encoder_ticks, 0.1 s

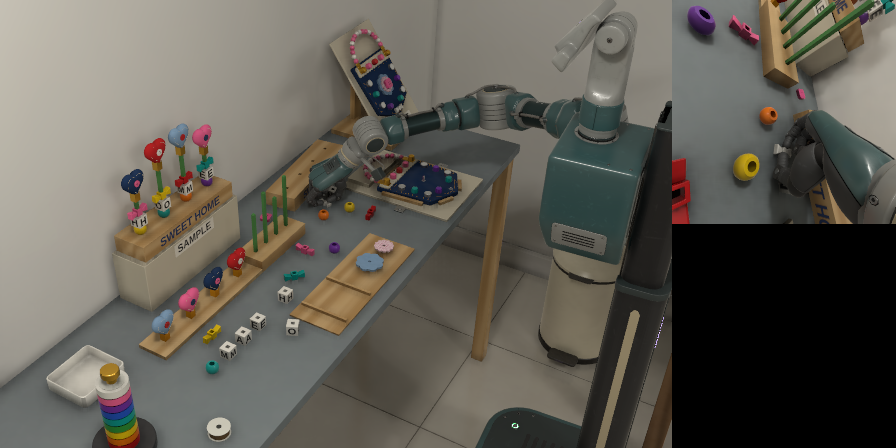R joints 71 34 -82 79 62 -46 -5, 678 -79 -1, 21 -17 -96, 64 77 0, 0, tips 18 35 105, 19 57 107, 7 43 71, -10 40 63, -21 39 56. Torso joints 622. Base. Camera -147 1460 1155, 38 -73 -57, -89 -46 0
2854,2439,1118,2947,2756,1525,1986,0,18,35,105,19,57,107,7,43,71,-10,40,63,-21,39,56,622,0,0,2048

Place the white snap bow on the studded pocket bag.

2854,2439,1118,2947,2755,1525,1987,0,18,39,104,20,53,105,7,43,69,-10,40,60,-20,39,54,622,0,0,2048
